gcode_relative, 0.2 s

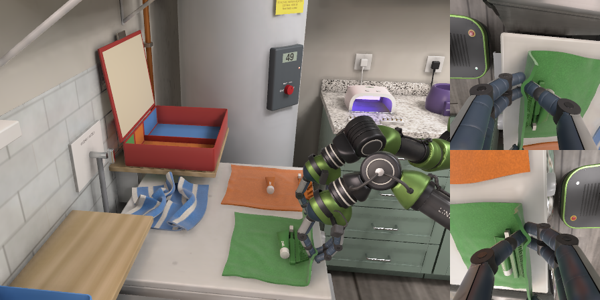R 446 -85 65, 15 0 -99, -99 1 -15, 0, tips 0 -6 147, 12 7 148, -12 6 148. L 446 83 64, 15 0 -99, 99 0 15, 0, tips 0 6 146, 12 -8 147, -12 -7 147. Base. Camera 561 791 628, 11 -90 -42, -99 -13 1

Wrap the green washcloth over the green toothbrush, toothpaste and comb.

T1 G91 G1 X8.5 Y-0.5 Z2.8 A0.4 B4.6 C0.0 S0.0
T2 G91 G1 X8.8 Y0.4 Z3.0 A0.0 B4.6 C0.0 S0.0
T2 M100 (middle) 0.0 0.6 -1.0
